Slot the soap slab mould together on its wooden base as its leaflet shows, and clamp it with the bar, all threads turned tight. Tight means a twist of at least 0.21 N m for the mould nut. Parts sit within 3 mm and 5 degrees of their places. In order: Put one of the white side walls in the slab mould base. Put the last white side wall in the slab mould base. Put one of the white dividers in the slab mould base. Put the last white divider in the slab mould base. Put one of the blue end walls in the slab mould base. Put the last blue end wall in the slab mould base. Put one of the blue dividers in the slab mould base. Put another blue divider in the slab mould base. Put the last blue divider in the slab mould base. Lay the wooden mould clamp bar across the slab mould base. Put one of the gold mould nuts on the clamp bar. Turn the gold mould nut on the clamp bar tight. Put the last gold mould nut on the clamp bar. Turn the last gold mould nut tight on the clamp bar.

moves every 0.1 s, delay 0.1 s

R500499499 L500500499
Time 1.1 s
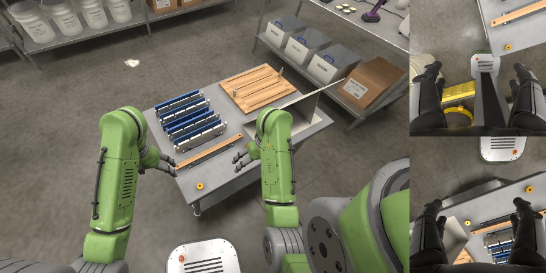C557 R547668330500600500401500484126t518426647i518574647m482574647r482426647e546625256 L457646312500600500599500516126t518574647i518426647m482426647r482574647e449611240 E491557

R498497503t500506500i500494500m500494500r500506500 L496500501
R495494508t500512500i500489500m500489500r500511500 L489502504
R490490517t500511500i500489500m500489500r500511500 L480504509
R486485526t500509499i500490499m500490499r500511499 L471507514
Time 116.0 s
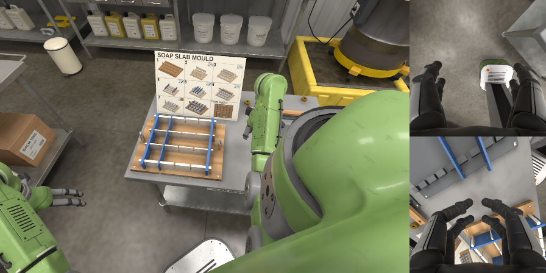C555 R555661364499600500451500413014t518484646i518515647m482515646r482485647e540619291 L383659289500600500584500554126t518574647i518426647m482426647r482574647e433617235 E467555

R553499495500483499500
R553500495500483499500
R554500495500483499500
R551502495500486499500
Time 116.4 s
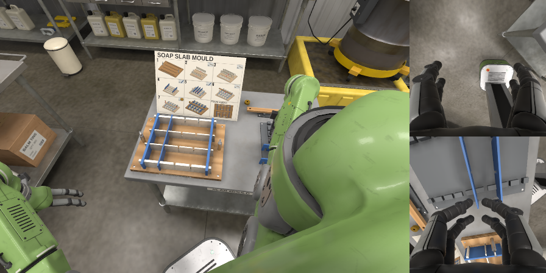C555 R578661362499600500475499403014t518484646i518515647m482515646r482485647e548616295 L383659289500600500584500554126t518574647i518426647m482426647r482574647e433617235 E467555

R547506496501490499500
R538511496501495499500
R525514497
R513514498
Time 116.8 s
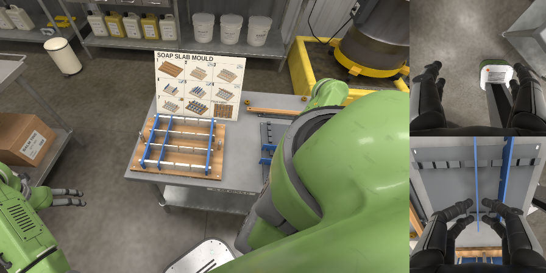C555 R596665360499600500488500401014t518484646i518515647m482515646r482485647e554616298 L383658289500600500584500554126t518574647i518426647m482426647r482574647e433617235 E467555

R506512498
R502508499
R500505499
R499502499
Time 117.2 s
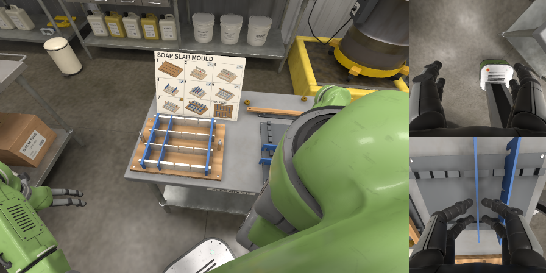C555 R599669360500600500488500401014t518484646i518515647m482515646r482485647e555617298 L383659289500600500584500554126t518574647i518426647m482426647r482574647e433617235 E467555

hold
hold
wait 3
R499499499
hold
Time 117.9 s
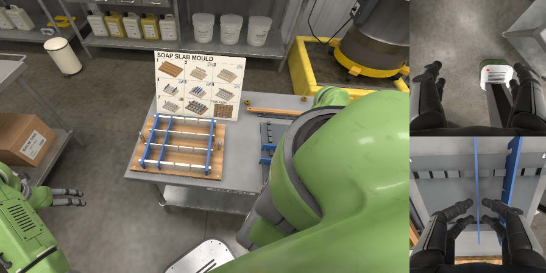C555 R599670360500600500488500401014t518484646i518515647m482515646r482485647e555618298 L383659289500600500584500554126t518574647i518426647m482426647r482574647e433617235 E467555

hold
hold
R499505498500499500500
R499510498
R500513499
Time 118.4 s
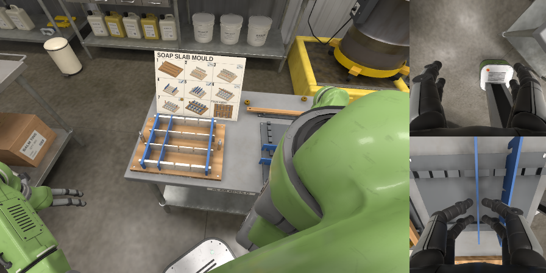C555 R599671360500600500488500401014t518484646i518515647m482515646r482485647e554618298 L383658289500600500584500554126t518574647i518426647m482426647r482574647e433617235 E467555

R500514499
R500512499
R500509499
R500504499
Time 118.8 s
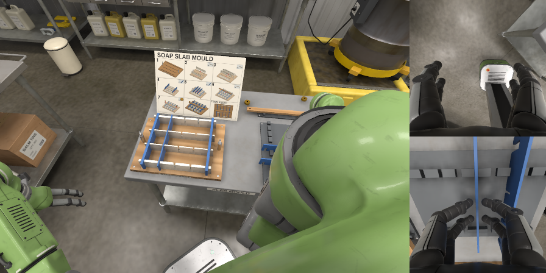C555 R599677360500600500489500401014t518484646i518515647m482515646r482485647e554621297 L383658289500600500584500554126t518574647i518426647m482426647r482574647e433617235 E467555

hold
hold
Rt500502500i500497500m500498500r500503500
Rt500505500i500494500m500496500r500505500
Rr500505500
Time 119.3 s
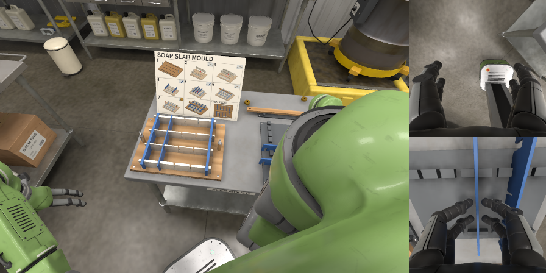C555 R599678360500600500488500401014t518485646i518515647m482515646r482485647e554621297 L383658289500600500584500554126t518574647i518426647m482426647r482574647e433617235 E467555

Rt500505500i500494500m500496500r500505500
Rt500505500i500494500m500496500r500505500
Rt500505500i500494499m500496500r500506499
Rt500499500i500499499m500496500r500500499
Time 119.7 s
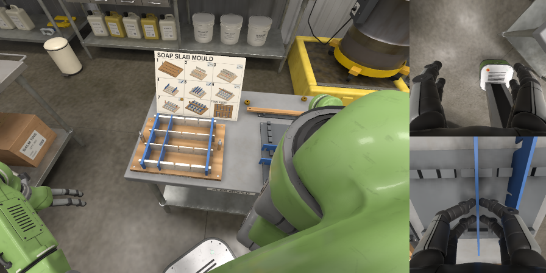C555 R599678360500600500488500401002t518491647i518509648m482510646r482490647e554621297 L383658289500600500584500554126t518574647i518426647m482426647r482574647e433617235 E467555

Rt500506497i500489495m500492497r500510496
R500500499t500519489i500470483m500475485r500528484
Rt500531480i500458468m500462471r500542469
Rt500533477i500454462m500458466r500545463
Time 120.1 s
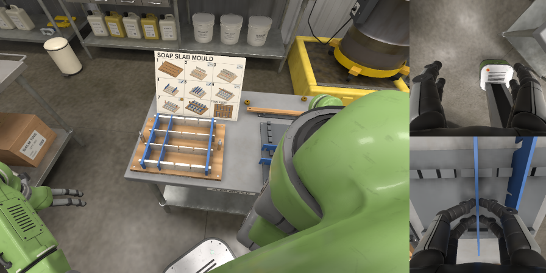C555 R599679360500600500488500401000t518492646i518507647m482507646r482492646e554621297 L383658289500600500584500554126t518574647i518426647m482426647r482574647e433617235 E467555

Ri500455463r500544464
Rt500532478r500544465
Rr500543465
hold
R500498499
R500491499
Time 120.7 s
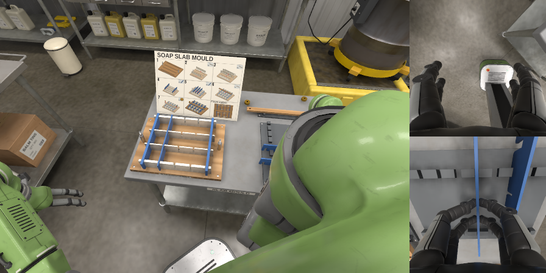C555 R599679360500600500488500401000t518493645i518507646m482507645r482493646e554621297 L383658289500600500584500554126t518574647i518426647m482426647r482574647e433617235 E467555

R500482498
R499470498
R499461499500501500500
R494456499500508500500
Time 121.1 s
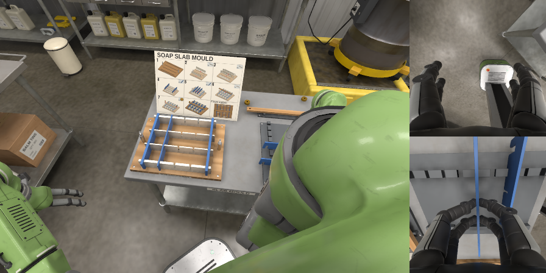C555 R599671360500600500488500401000t518493645i518507646m482507645r482493646e554619297 L383658289500600500584500554126t518574647i518426647m482426647r482574647e433617235 E467555

R486457500499514500500
R471470501499517501500
R457484502499518501500
R450493502499519501500
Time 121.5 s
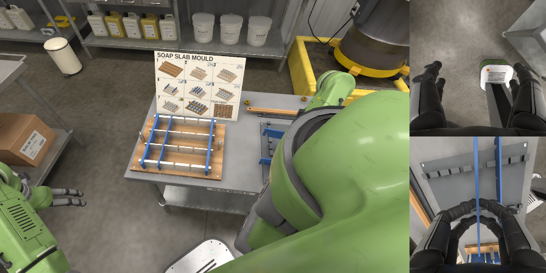C555 R590654361500600500468500405000t518493645i518507646m482507645r482493646e550613296 L383658289500600500584500554126t518574647i518426647m482426647r482574647e433617235 E467555

R449497503500519501500e481501491
R448500503500518501500e481498490 Le500500500
R449500502499518501500e483500493
R450500502499518501500e486504496
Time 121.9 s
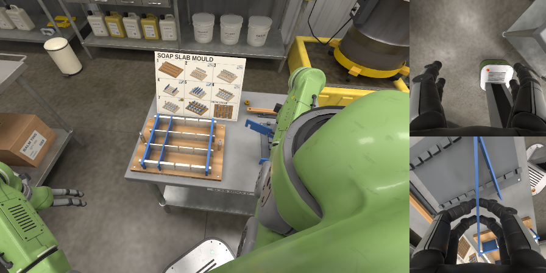C555 R570654362500600500446500416000t518493645i518507646m482507645r482493646e544614293 L383659289500600500584500554126t518574647i518426647m482426647r482574647e433618235 E467555

R449500502500518501500e487503497
R449499502500518501500e487501497
R449499502500518501500e488500500
R450500502500518501500e489501502
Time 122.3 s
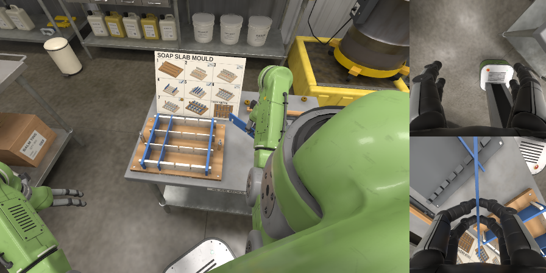C555 R546653364500600500423500436000t518493645i518507646m482507645r482493646e536614291 L383659289500600500584500554126t518574647i518426647m482426647r482574647e433617235 E467555

R450500503500518501500e489500504
R450499503500518501500e489499506
R450499502500518501500e488498507
R450499502500518501500e487497508
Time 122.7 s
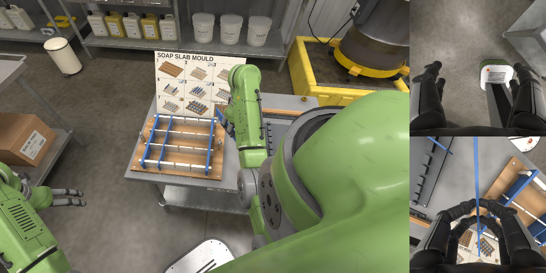C555 R523653365500600499408500460000t518493645i518507646m482507645r482493646e531614293 L383659289500600500584500554126t518574647i518426647m482426647r482574647e433617235 E467555

R450499503500518501500e486498510
R450499503501518501500e484499511
R450499503501518501500e483498511
R450499503500518502500
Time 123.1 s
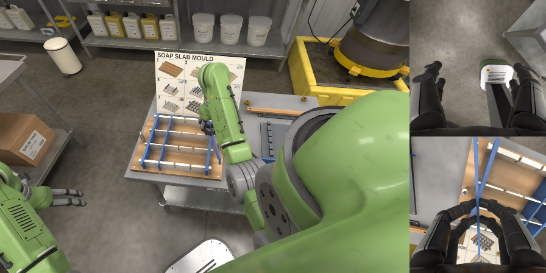C555 R504653367500600500402500483000t518493645i518507646m482507645r482493646e526613296 L383658289500600500584500554126t518574647i518426647m482426647r482574647e433617235 E467555

R451500502500517502500
R453503502501513501500
R458506502501508501500
R470510502500504501500
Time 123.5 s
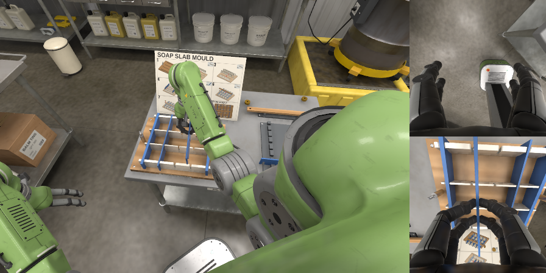C555 R483654368500600500400500507000t518493645i518507646m482507645r482493646e517613302 L383658289500600500584500554126t518574647i518426647m482426647r482574647e434617235 E467555

R483512501
R493511500
R499509500
R501507499
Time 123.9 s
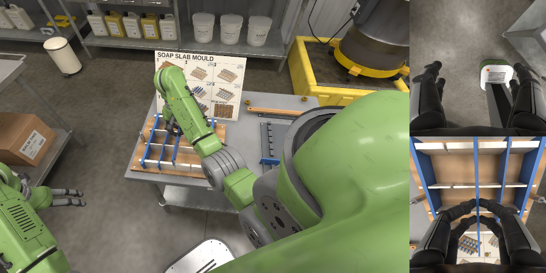C555 R474659369499600499401499511000t518493645i518507646m482507645r482493646e513616305 L383658289500600500584500554126t518574647i518426647m482426647r482574647e434617235 E467555

R501504499
R501502499
hold
hold
